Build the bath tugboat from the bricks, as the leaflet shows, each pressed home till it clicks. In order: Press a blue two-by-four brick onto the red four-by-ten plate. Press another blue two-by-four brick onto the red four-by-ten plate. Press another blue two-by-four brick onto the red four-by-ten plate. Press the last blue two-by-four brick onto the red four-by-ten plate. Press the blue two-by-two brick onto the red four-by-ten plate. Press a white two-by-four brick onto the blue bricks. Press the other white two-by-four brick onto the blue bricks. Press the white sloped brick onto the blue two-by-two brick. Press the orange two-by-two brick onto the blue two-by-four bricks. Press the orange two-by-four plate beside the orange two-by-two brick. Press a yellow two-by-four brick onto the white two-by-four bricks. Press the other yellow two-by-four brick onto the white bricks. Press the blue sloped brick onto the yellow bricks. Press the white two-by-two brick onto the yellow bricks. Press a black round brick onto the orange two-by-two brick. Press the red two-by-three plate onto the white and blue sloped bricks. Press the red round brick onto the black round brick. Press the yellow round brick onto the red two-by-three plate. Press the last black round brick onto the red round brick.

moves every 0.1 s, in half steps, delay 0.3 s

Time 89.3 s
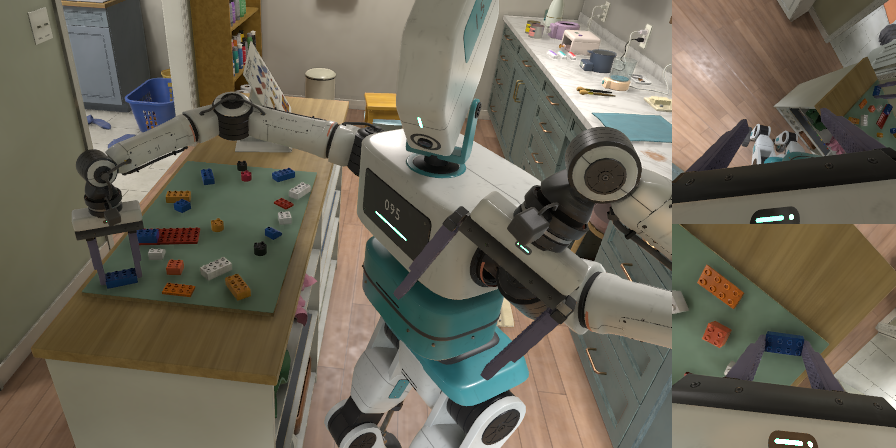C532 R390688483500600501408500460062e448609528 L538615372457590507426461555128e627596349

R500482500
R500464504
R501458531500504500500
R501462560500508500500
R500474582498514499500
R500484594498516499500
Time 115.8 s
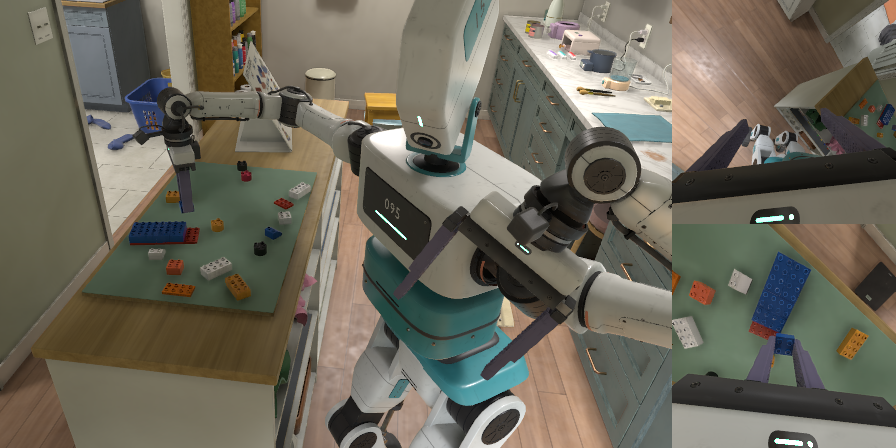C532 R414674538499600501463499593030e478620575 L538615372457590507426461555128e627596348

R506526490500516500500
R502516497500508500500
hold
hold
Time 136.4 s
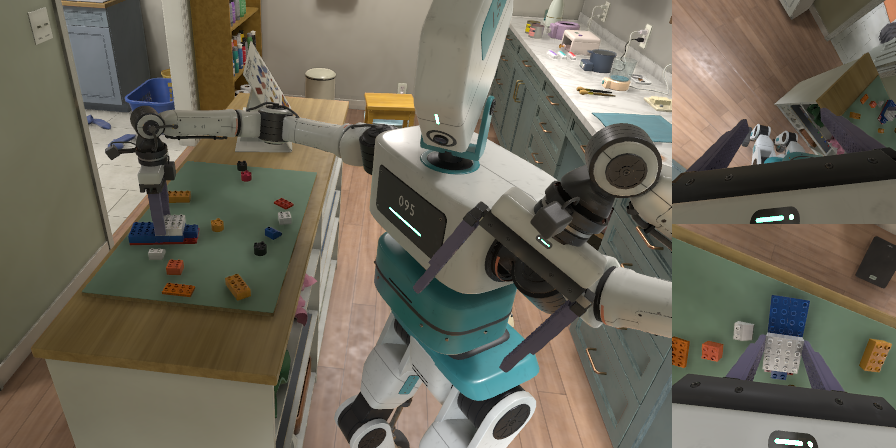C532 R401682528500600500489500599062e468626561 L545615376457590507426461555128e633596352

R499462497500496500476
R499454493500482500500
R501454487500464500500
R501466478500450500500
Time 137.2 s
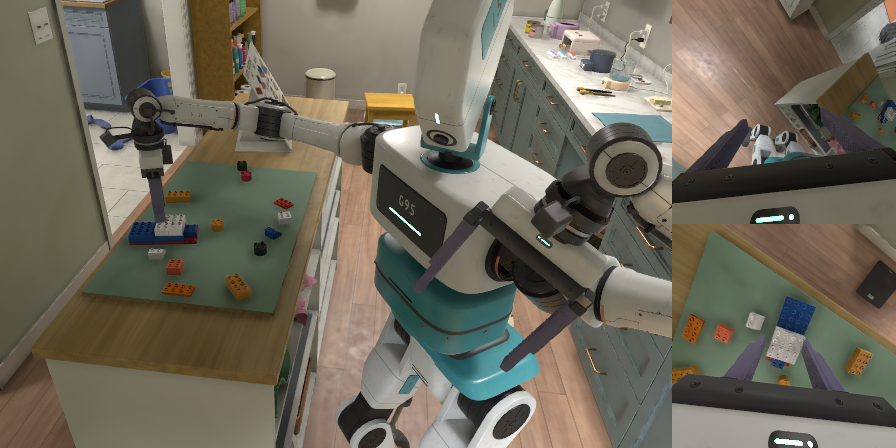C532 R401671525500600500470500596065e466623558 L545615376457590507426461555128e633596352

R502516469500438500500e492506486
R501520470500438500500e492506486
R501522470498438499500e492504486
R501524473498438499500
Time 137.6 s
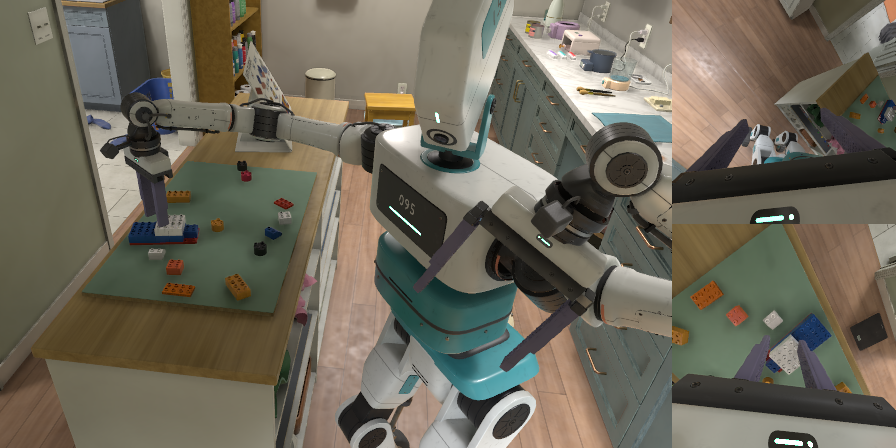C532 R402671517500600500425500566049e464622555 L545615376457590507426461555128e633596351

R502526476499438502500
R502526485500448500500
R499524493500464500500
R499514497500480500500
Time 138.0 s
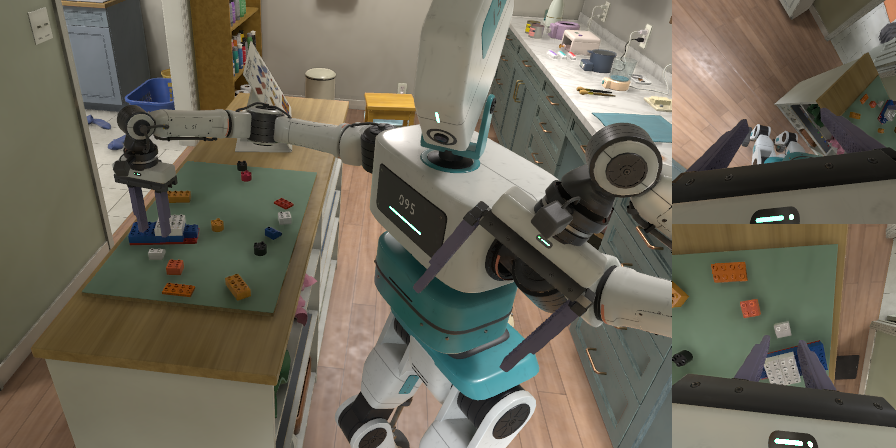C532 R402676510500600500403500524049e462624552 L545615376457590507426461555128e633596351

hold
R500500500
hold
R500504500500502500497
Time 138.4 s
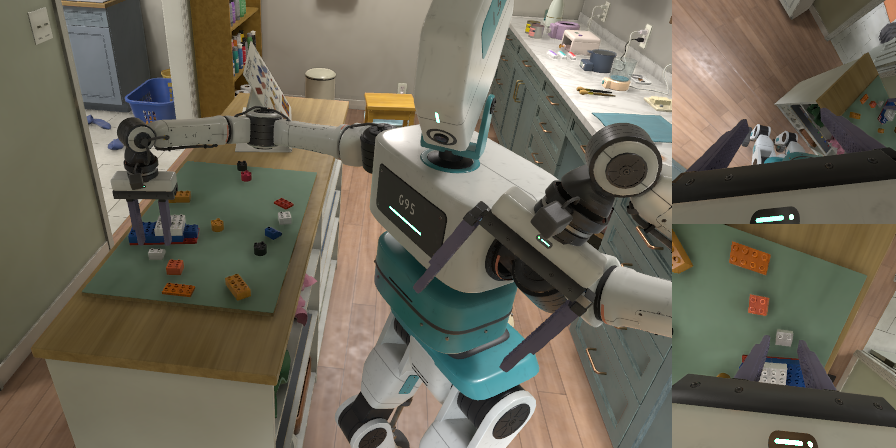C532 R402681508500600500400500495049e462625551 L545615376457590507426461555128e633596351

R500520500
R500536500
R500534500
R500522500
R502512501
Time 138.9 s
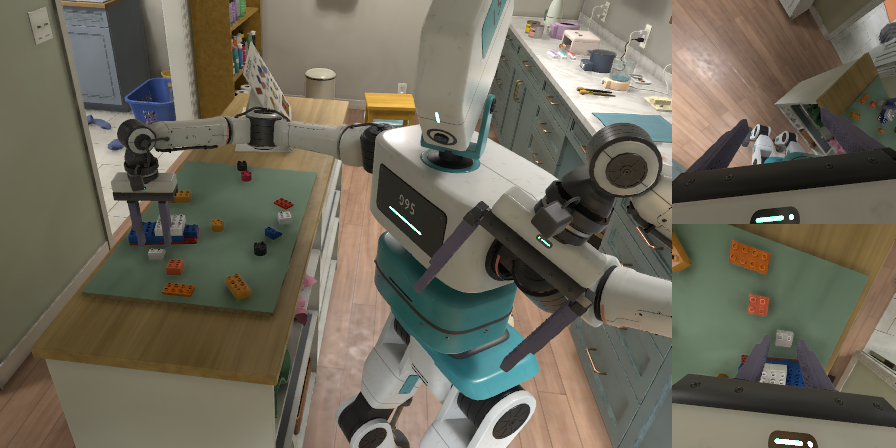C532 R402682508500600500400500495048e462626551 L545615376457590507426461555128e633596351

hold
hold
R498500499500500500474
hold
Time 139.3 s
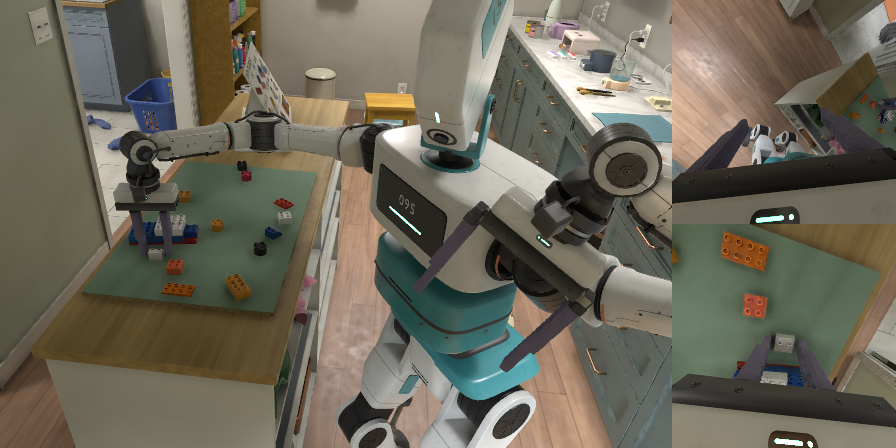C532 R402688508500600501400500495046e462628552 L545615376457590507426461555128e633596351

hold
hold
hold
hold
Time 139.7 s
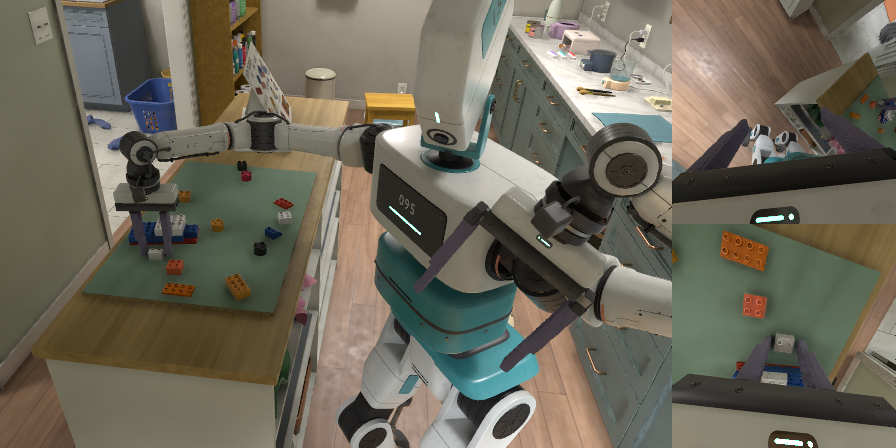C532 R402688508500600501400500495046e462628552 L545615376457590507426461555128e633596351

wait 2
R500478500
R502456501500502500500
R504440505500512500500
R508436511500528500500
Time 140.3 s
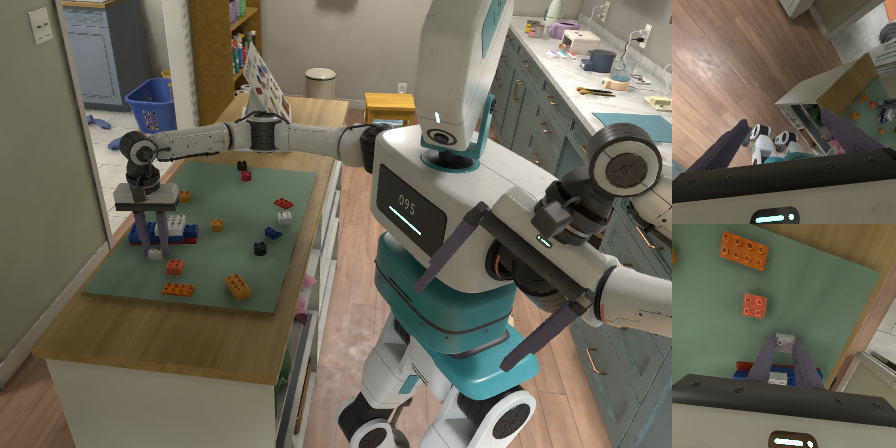C532 R402688508500600501400500495030e462628552 L545615376457590507426461555128e633596351

R513444519500546500500
R517458523500558500500
R521472528500564500500
R525484533501566498500
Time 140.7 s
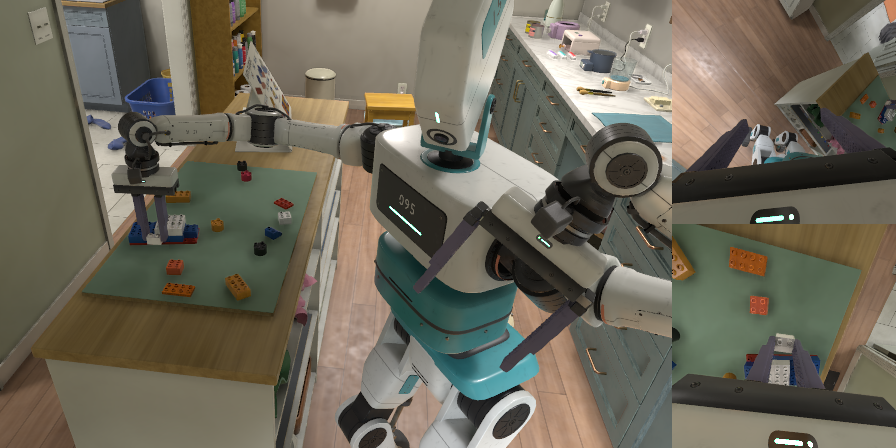C532 R402678509500600500400500502030e462624552 L545615376457590507426461555128e633596351

R528494536501566498500
R527498538500566500500
R527504538500566500500
R527508538499566497500
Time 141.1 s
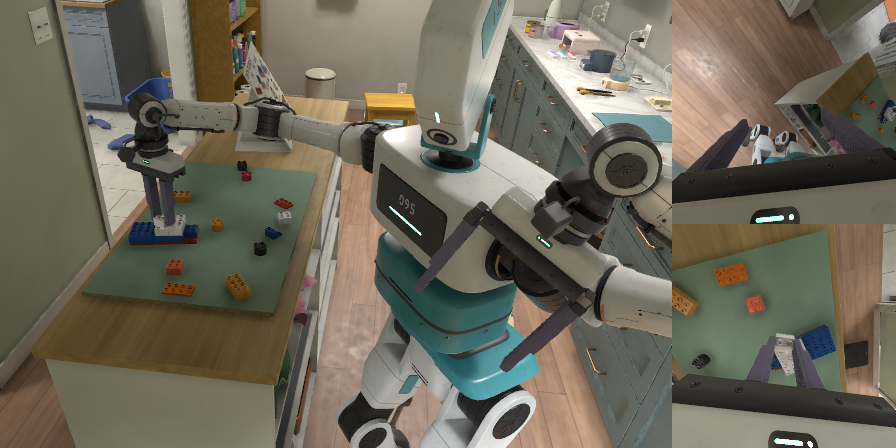C532 R407669515500600500414500551030e466622558 L545615376457590507426461555128e633596351

R528512536499566497500
R525518533501564498500
R517524523500552500500
R510526515500536500500
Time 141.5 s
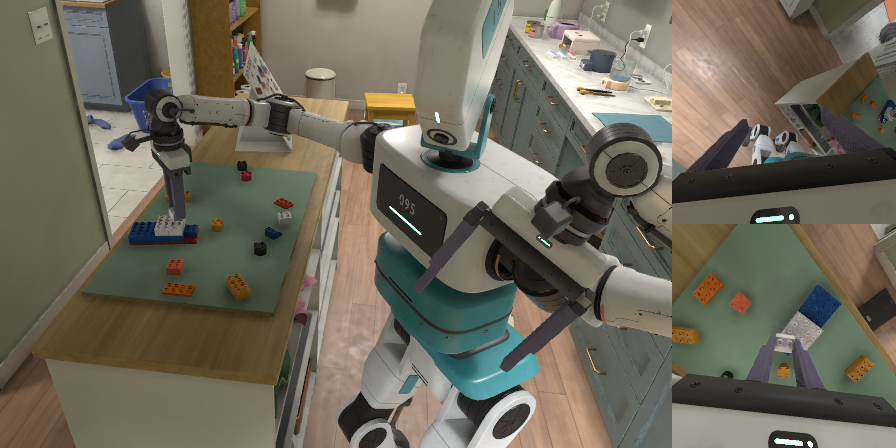C532 R413670524500600500450500586030e472622566 L545615376457590507426461555128e633596351

R503516506500520500500
hold
hold
hold
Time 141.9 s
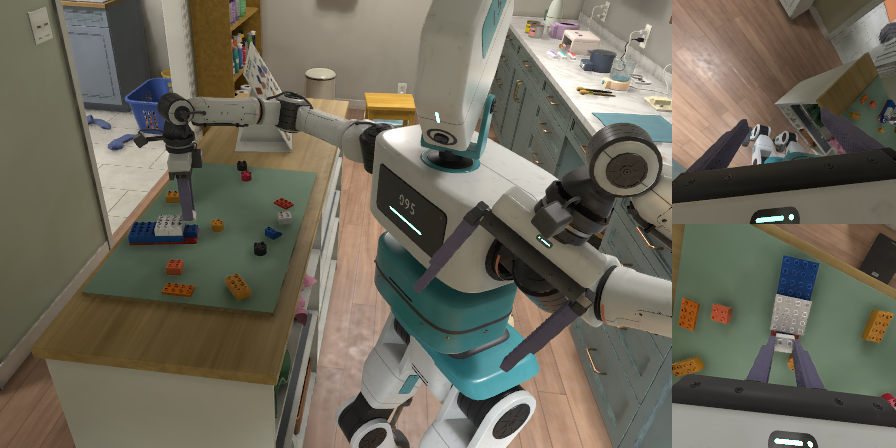C532 R417675529500600500487500599030e477622572 L545615376457590507426461555128e633596351

hold
R500510500
R500520500
R500522500
R498520499
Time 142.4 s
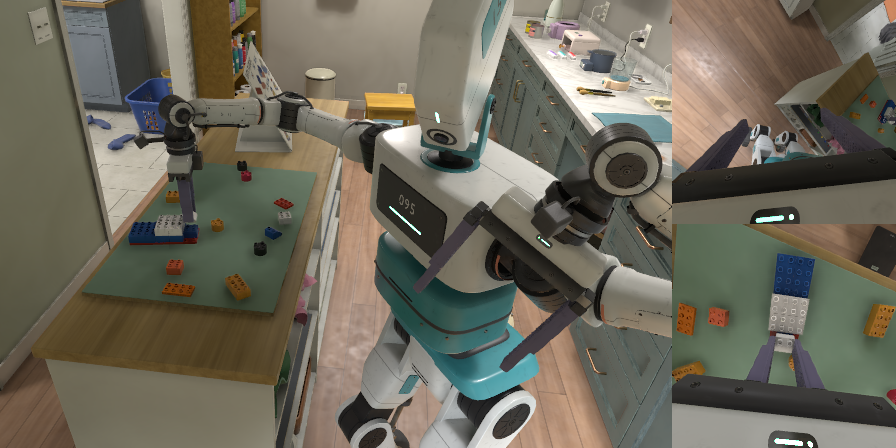C532 R418675529500600500490500599030e477622572 L545615376457590507426461555128e633596351

R497516501
R500512500
R500512500
R500516500
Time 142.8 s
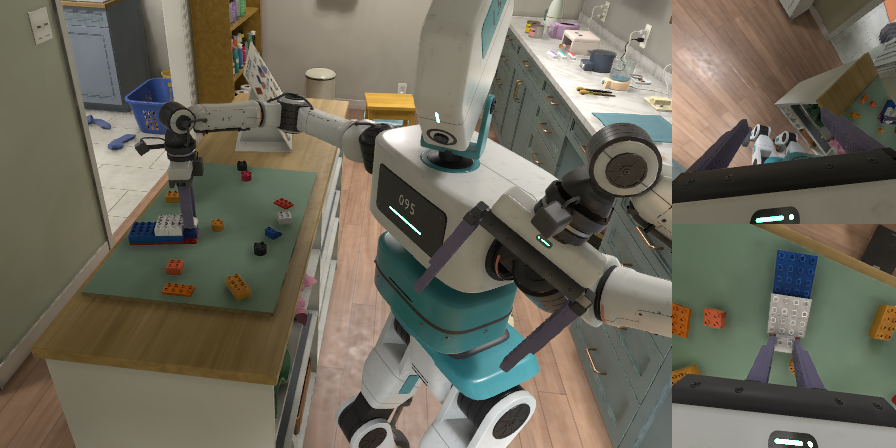C532 R417680529500600500490500599030e478623572 L545615376457590507426461555128e633596351

R500520500
R500522500
R500520500
hold
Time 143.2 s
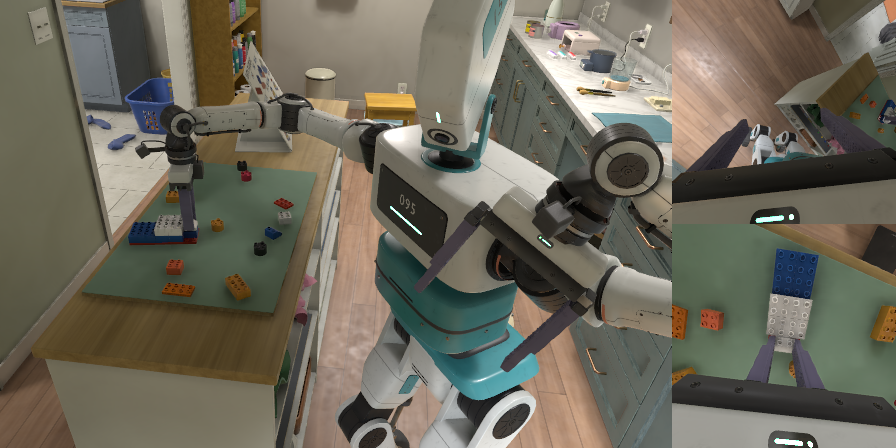C532 R417681529500600500490500599030e478623573 L545615376457590507426461555128e633596351

hold
R500510500
R500502500501500498511
R500500500
hold
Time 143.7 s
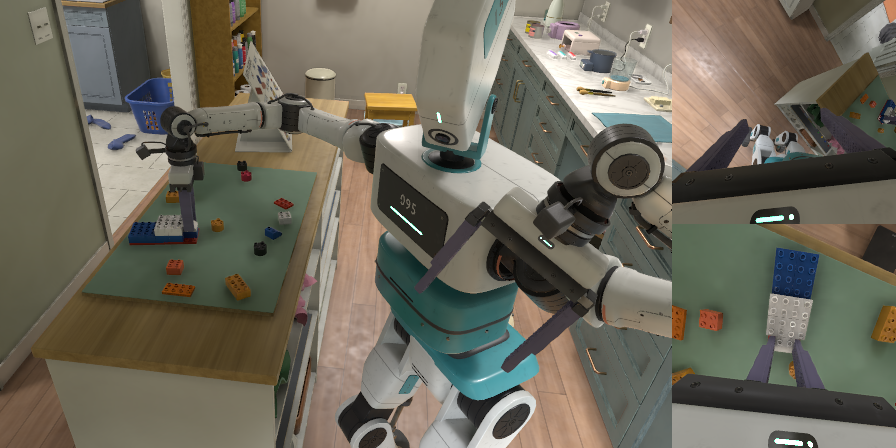C532 R417682529499600500490500599030e478624573 L545615376457590507426461555128e633596351

hold
hold
hold
R500496500
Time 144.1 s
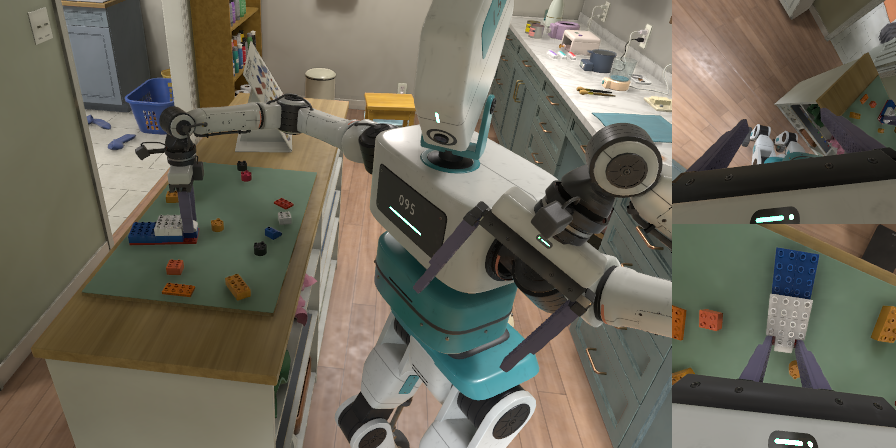C532 R417682529500600500490500599041e478624573 L545615376457590507426461555128e633596351

R500480500
R500460496500498500508
R501444482
R499442465500502500500
R497474436500506500500e468496468
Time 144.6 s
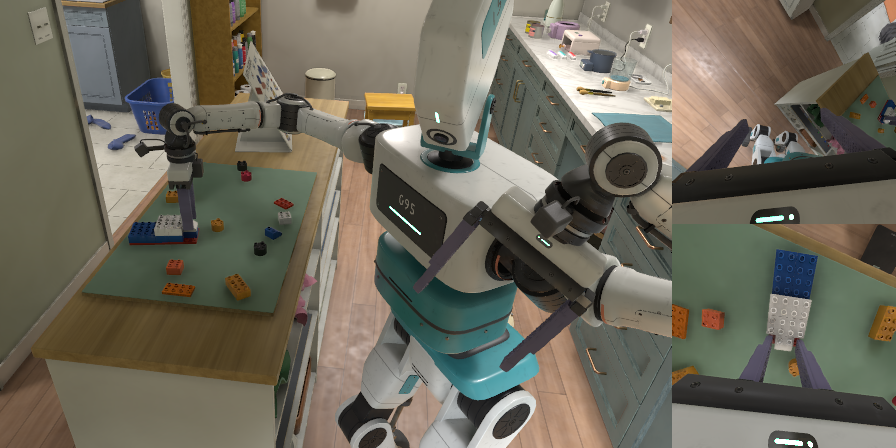C532 R417680529500600500490500599041e478623572 L545615376457590507426461555128e633596351

R497510411500508500500
R498528402501508498500
R497534404500508500500
R499532417500508500500
